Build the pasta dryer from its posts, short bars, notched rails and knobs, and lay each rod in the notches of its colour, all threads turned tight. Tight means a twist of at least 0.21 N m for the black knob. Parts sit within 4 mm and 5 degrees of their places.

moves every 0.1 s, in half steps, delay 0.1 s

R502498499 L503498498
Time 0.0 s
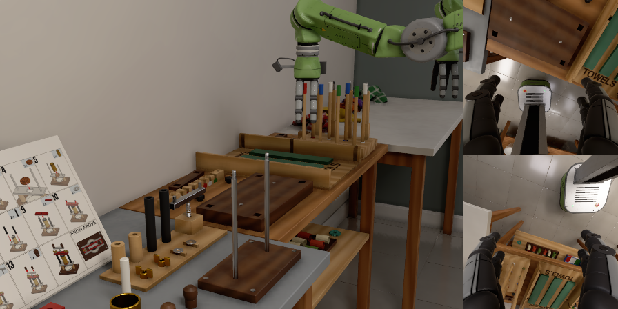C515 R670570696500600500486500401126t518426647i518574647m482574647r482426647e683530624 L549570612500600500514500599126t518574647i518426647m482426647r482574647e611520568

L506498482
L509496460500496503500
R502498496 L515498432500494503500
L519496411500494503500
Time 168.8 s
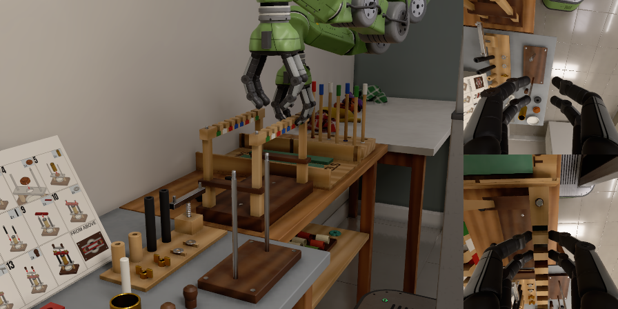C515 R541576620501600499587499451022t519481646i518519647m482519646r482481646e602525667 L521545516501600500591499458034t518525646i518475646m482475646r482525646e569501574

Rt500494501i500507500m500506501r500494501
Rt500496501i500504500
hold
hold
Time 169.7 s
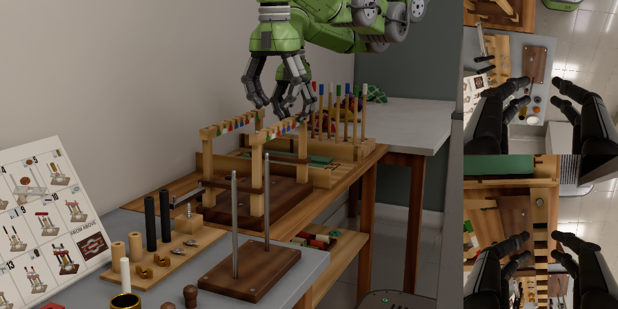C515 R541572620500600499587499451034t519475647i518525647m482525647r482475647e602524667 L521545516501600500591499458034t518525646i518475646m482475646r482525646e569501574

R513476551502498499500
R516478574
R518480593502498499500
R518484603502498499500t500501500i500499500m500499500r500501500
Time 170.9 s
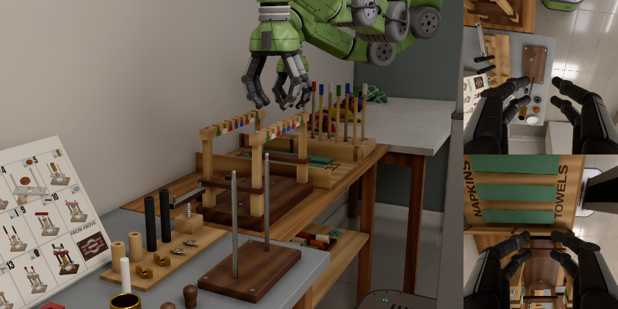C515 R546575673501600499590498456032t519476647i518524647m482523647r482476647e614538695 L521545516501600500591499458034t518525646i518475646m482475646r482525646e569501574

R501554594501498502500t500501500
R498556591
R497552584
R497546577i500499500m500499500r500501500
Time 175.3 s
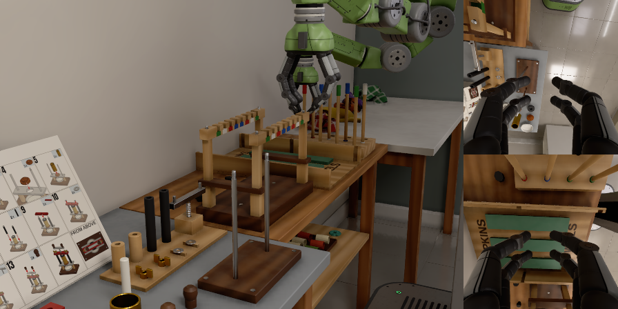C515 R561588721501600501591500458029t519477647i518522646m482523647r482477647e636545724 L539546530500600500591500459034t518525646i518475646m482475646r482525646e587501590

B505488500
L500512477
hold
hold
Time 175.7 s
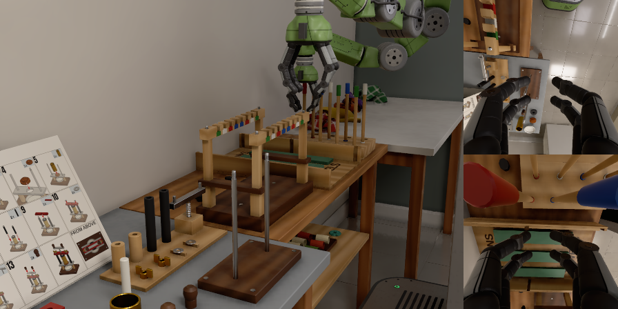C515 R562588733500600499590499457029t519477646i518522646m482523647r482477647e636545732 L540543543500600498591499459034t518525646i518475646m482475646r482525646e587501598

hold
hold
hold
R503500508
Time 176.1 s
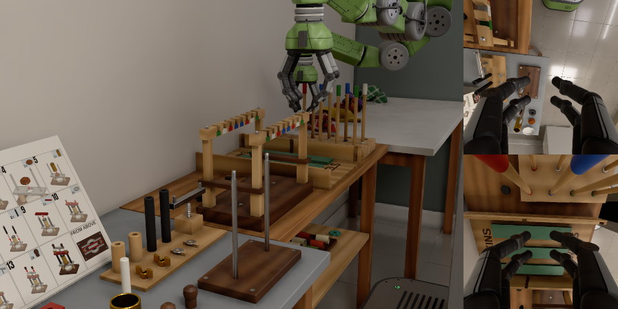C515 R561588728501600501591500458029t519477647i518522646m482523647r482477647e636545731 L540545538500600500591500459034t518525646i518475646m482475646r482525646e588501597

hold
hold
R499498496
R486496511500492500500
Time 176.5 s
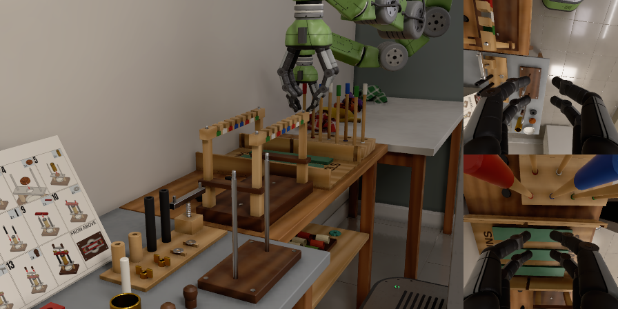C515 R562588730501600500590500457029t519477646i518522646m482523647r482477647e636545731 L540545540501600500591499459034t518525646i518475646m482475646r482525646e587501597

R470494526498484501500 L503494508
R453492537500474503500
R441492542501468502500
R439492546501464502500
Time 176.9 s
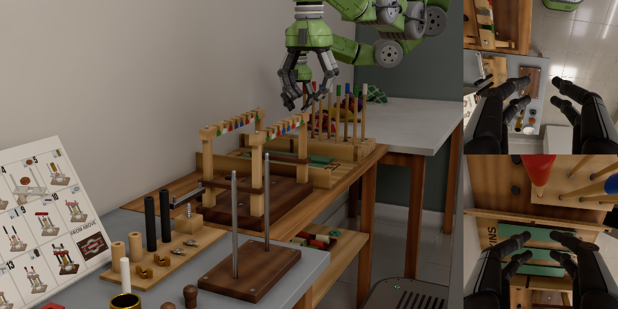C515 R555587734500600500595500468029t519477647i518522646m482523647r482477647e631542733 L540545539500600500591499459034t518525646i518475646m482475646r482525646e587501598

R443496548500460503500
R454502554500460503500
R466508563500460503500
R481512569500460503500
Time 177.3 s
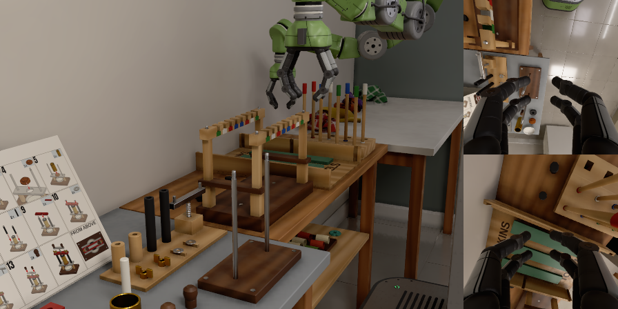C515 R543587744500600500600500495029t519477647i518522646m482523647r482477647e619535737 L540545539501600500591499459034t518525646i518475646m482475646r482525646e587501597

R494516573500460503500
R507520573500460503500
R517524570500460503500
R527530566501462502500
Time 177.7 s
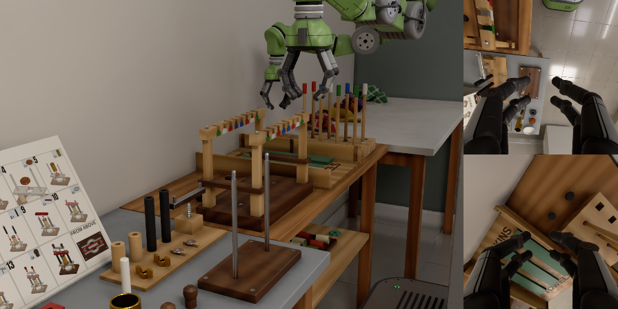C515 R540591759499600499597501524029t519477647i518522646m482523647r482477647e617532744 L540545539500600500591499459034t518525646i518475646m482475646r482525646e588501597

R534538560500462500500
R539548553498460501500
R543556550498460501500
R546562545498462501500
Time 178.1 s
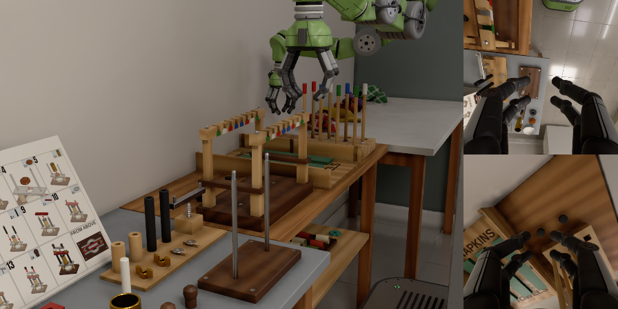C515 R546599772499600498586502551029t519477647i518522646m482523647r482477647e621535750 L540545539501600500591499459034t518525646i518475646m482475646r482525646e587501597

R548566538497464500500
R544562529497470500500
R535552521500476500500
R522542511501486502500
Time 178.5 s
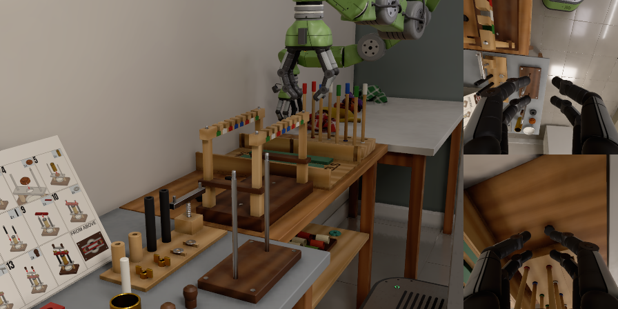C515 R555613780500600496570503572029t519477647i518522646m482523647r482477647e626539753 L540545539501600500591499459034t518525646i518475646m482475646r482525646e587501597

R511534504
R504518502
R503508500500500500500
hold
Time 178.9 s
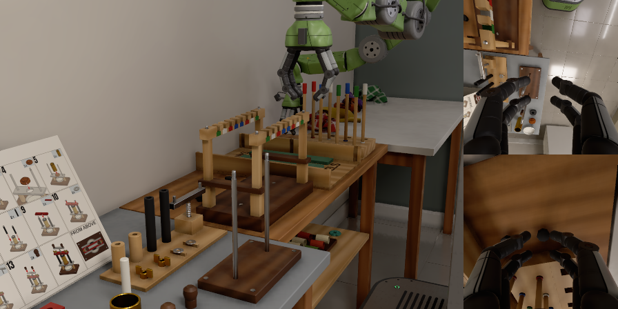C515 R558620781500600496565503576029t519477647i518522646m482523647r482477647e627540753 L540545539501600500591499459034t518525646i518475646m482475646r482525646e587501597

hold
hold
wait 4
R501500502
hold
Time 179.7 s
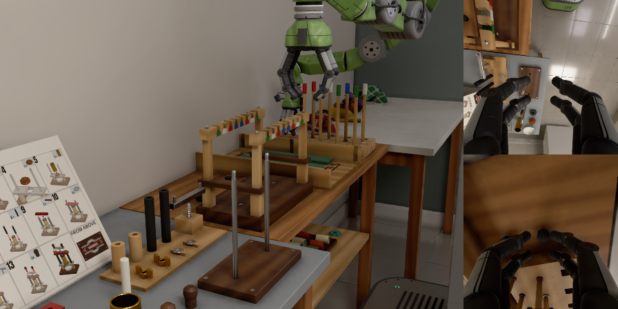C515 R558620781500600496565503576029t519477647i518522646m482523647r482477647e627540753 L540545539501600500591499459034t518525646i518475646m482475646r482525646e587501597

R501498502
hold
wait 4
R504510505t500502499i500498499m500497499r500503499
R505522506t500506498i500491497m500491497r500509497
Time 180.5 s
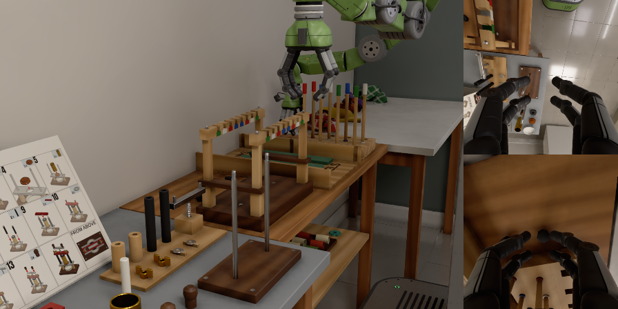C515 R558621782500600496565503576029t519477646i518522646m482523647r482477647e627540754 L540545539501600500591499459034t518525646i518475646m482475646r482525646e587501597

R505528506t500501500i500499500m500499500r500501500
R505528503498498501500t500504499i500493498m500493498r500507498
R504524502t500499502i500502502m500501502r500499502
R503522500500500500500t500502500i500497500m500497500r500503500
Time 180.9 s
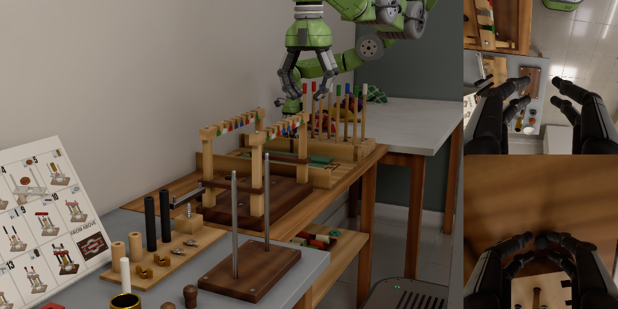C515 R558627782500600495564504576019t519481645i518516645m482517645r482483645e625539755 L540545539501600500591499459034t518525646i518475646m482475646r482525646e587501597

R501512502t500509497i500488496m500488496r500512496
Rt500501501i500501501m500501501r500499501
hold
Rt500498502i500503503m500503503r500497503
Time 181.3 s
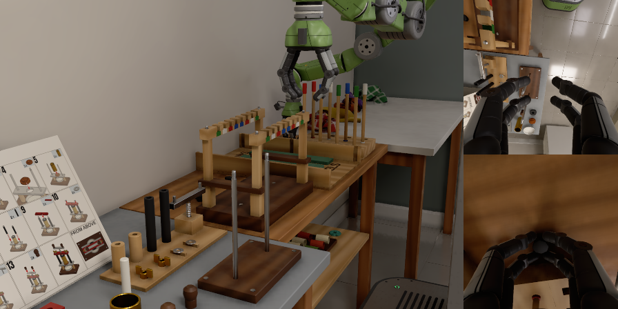C515 R558629783500600496565503576012t519485646i518513645m482513645r482487645e623538756 L540545539501600500591499459034t518525646i518475646m482475646r482525646e587501597

Rt500505500i500497501m500497501r500503501
Ri500495500m500495500r500505500
Rt500505500i500495500m500495500r500505500
Rt500505498i500492497m500492497r500508497
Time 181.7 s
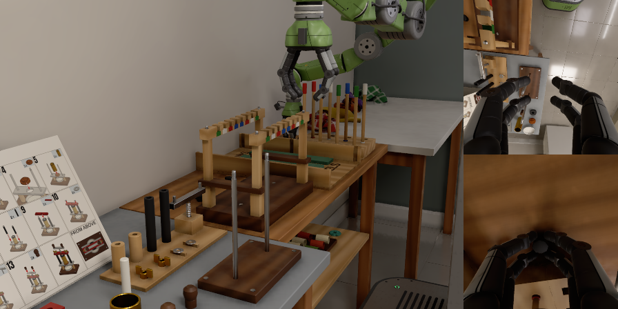C515 R558629783500600496565503576008t519488647i518512647m482512647r482488647e624538756 L540545539501600500591499459034t518525646i518475646m482475646r482525646e587501597

Rt500502500i500498500m500498500r500502500
hold
hold
Rm500501500r500499500
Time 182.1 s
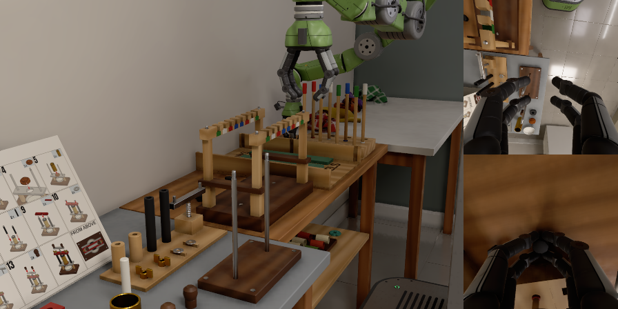C515 R558629783500600496565503576003t519490646i518510647m482510647r482490647e624538756 L540545539501600500591499459034t518525646i518475646m482475646r482525646e587501597

hold
hold
R503476500
R502456499
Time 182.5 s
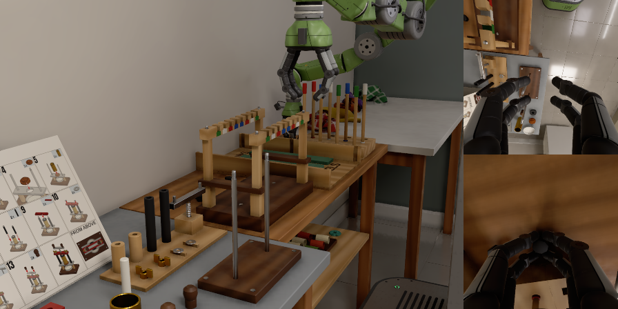C515 R558629783500600496565503576004t519490647i518510647m482510647r482490647e624538756 L540545539501600500591499459034t518525646i518475646m482475646r482525646e587501597

R495450491
R488456479
R476454460497498500500r500501500
R466450440496498498500
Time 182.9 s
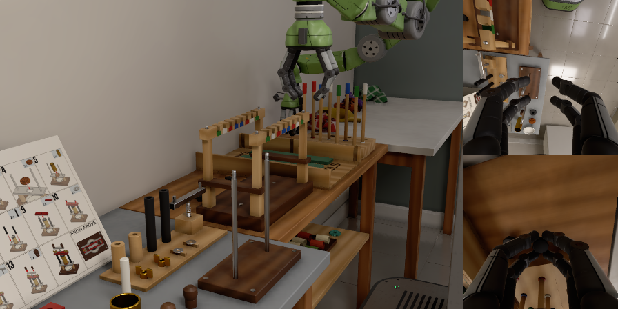C515 R556619780500600496565503576004t519490647i518510647m482510647r482489647e626539753 L540545539500600500591499459034t518525646i518475646m482475646r482525646e587501597

R458444428496500498500
R458440418494500499500
R462438413494500499500
R468438411495500497500
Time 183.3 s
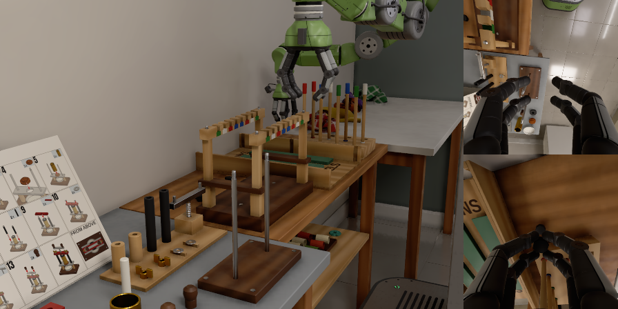C515 R547607764501600493564505577004t519490647i518510647m482510647r482490647e622536748 L540545539501600500591499459034t518525646i518475646m482475646r482525646e587501597

R474440409496502498500
R478442405496502498500
R486444402496502498500
R489444402496504498500
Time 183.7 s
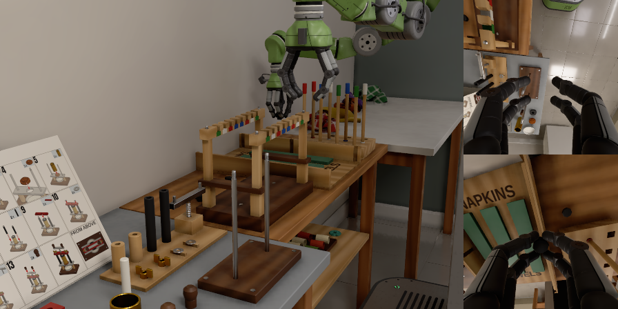C515 R541595744502600490565506576004t519490647i518510647m482510647r482490647e617533741 L540545539501600500591499459034t518525646i518475646m482475646r482525646e587501597

R495448400499506498500
R499448399499506498500
R503448398499506498500
R508448397499506498500
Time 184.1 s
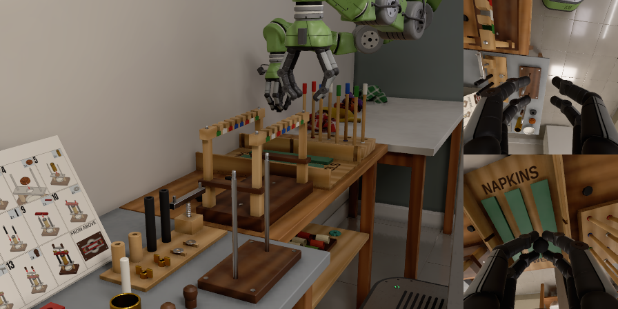C515 R540585725503599490568506573004t519490647i518510647m482510647r482490647e615530732 L540545539501600500591499459034t518525646i518475646m482475646r482525646e587501597

R513450398499508498500
R516450398499508498500
R518458397502510499500
R518466394502510499500
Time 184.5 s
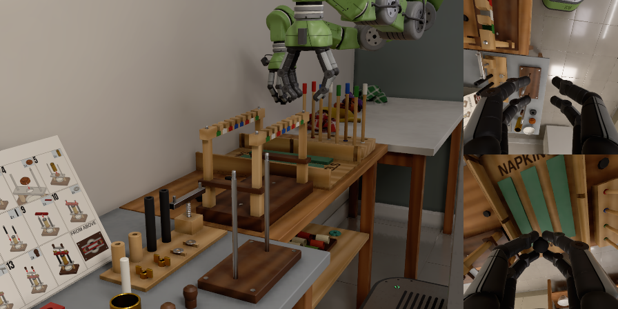C515 R542574700503599490572505569004t519490647i518510647m482510647r482490647e615527722 L540545539501600500591499459034t518525646i518475646m482475646r482525646e588501598

R518470391502510499500
R518472391502512499500
R517474390503512500500
R515474391503510500500
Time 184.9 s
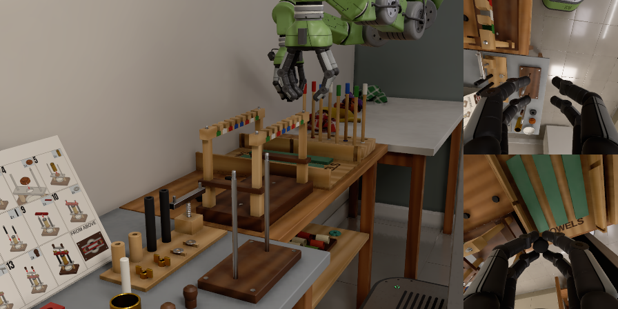C515 R545568677503600492578503563004t519490647i518510647m482510647r482490647e614523711 L540545539501600500591499459034t518525646i518475646m482475646r482525646e588501598

R515476391503510500500
R515476391503510500500
R515478391502508503500
R516478395502506503500
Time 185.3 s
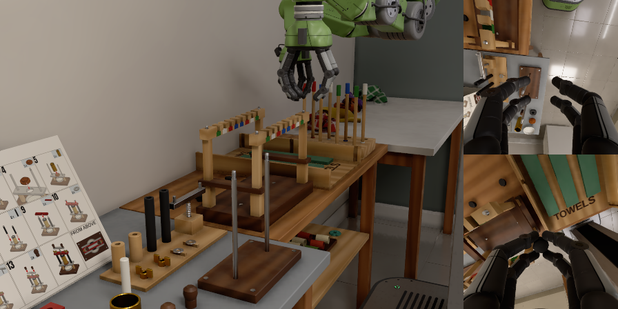C515 R547563653503600495582501557004t519490647i518510647m482510647r482490647e612515697 L540545539500600500591499459034t518525646i518475646m482475646r482525646e588501598

R514484412501506502500
R512490432501506502500
R509506463
R506516485
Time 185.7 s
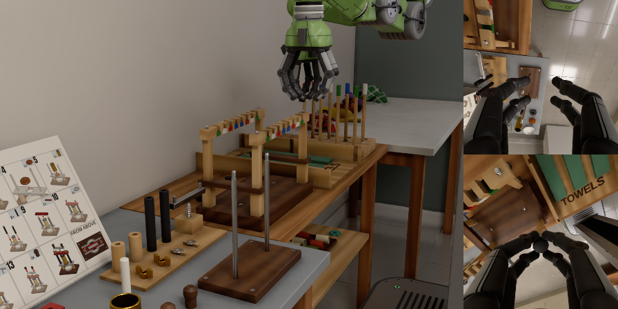C515 R549561635502600497584500554004t519490647i518510647m482510647r482490647e610502685 L540545539500600500591499459034t518525646i518475646m482475646r482525646e588501598

R503514500
R502504503
hold
hold
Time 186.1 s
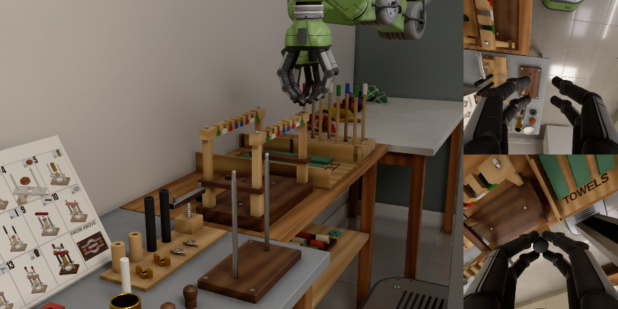C515 R549564634502600496585501553004t519490647i518510647m482510647r482490647e610500684 L540545539501600500591499459034t518525646i518475646m482475646r482525646e588501598

hold
hold
R505498503
hold
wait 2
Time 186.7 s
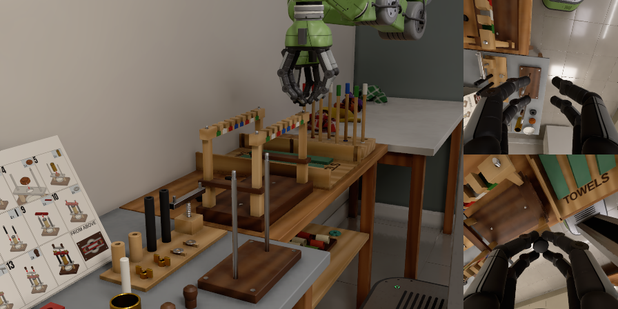C515 R549564634501600496584501554004t519490647i518510647m482510647r482490647e610500684 L540545539501600500591499459034t518525646i518475646m482475646r482525646e588501598

hold
R509496505
hold
hold
hold
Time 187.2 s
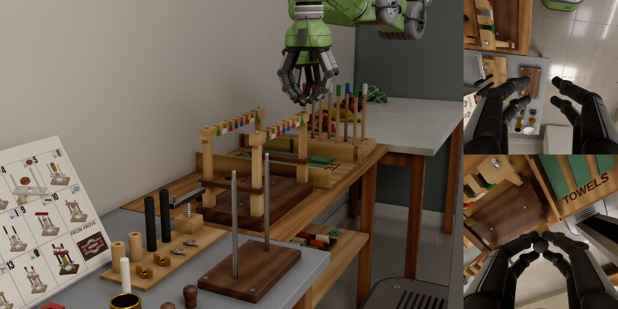C515 R549564635501600496585501553004t519490647i518510647m482510647r482490647e611502684 L540545539501600500591499459034t518525646i518475646m482475646r482525646e588501598

hold
hold
R505498503
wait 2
R505506503504500502500
R507512505507500502500
R508514504507500502500
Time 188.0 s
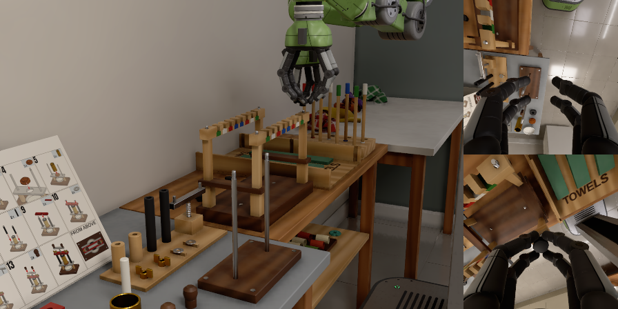C515 R549564635501600497584501553004t519490647i518510647m482510647r482490647e611501684 L540545539501600500591499459034t518525646i518475646m482475646r482525646e588501598

R505512503504500502500
R507510505503500500500
R505506503500502500500
R507504502500516500500
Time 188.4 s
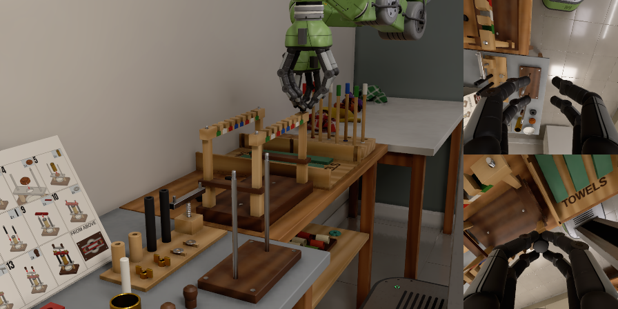C515 R549568635500600501584499553004t519490647i518510647m482511647r482490647e610499682 L540545539500600500591499459034t518525646i518475646m482475646r482525646e588501598

R505500503501536502500
R507498505501570502500m500499500
R507498505500598503500
R507498505498610501500
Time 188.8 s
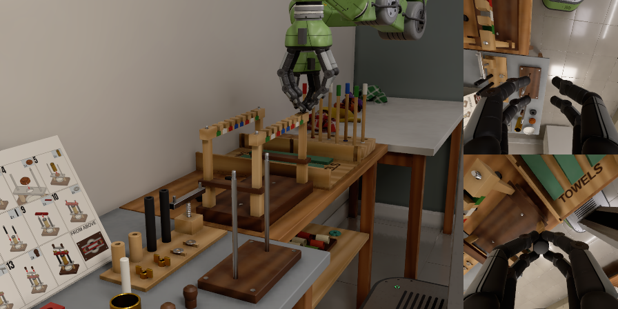C515 R549568635500600502596499528004t519490647i518510647m482511647r482490647e610498682 L540545539501600500591499459034t518525646i518475646m482475646r482525646e588501598

R507498502498612501500
R505496503501612502500
R507498502501614502500r500499500
R505498503500614503500
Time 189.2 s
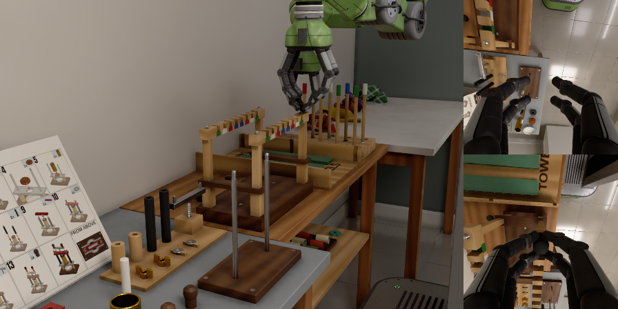C515 R549568635500600501587500451004t519490647i518510647m482510647r482490647e610500682 L540545539501600500591499459034t518525646i518475646m482475646r482525646e588501598

R507498505498612501500
R507498505498614501500
R507498505501614502500
R508498504501612502500r500501500
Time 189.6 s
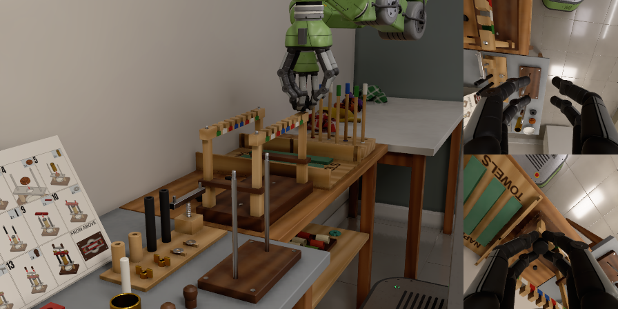C515 R549568635500600501522501402004t519490647i518510647m482510647r482489647e611501683 L540545539501600500591499459034t518525646i518475646m482475646r482525646e588501598

R507496502500614503500
R505498503498614501500
R505498503498614501500
R507498505500614500500
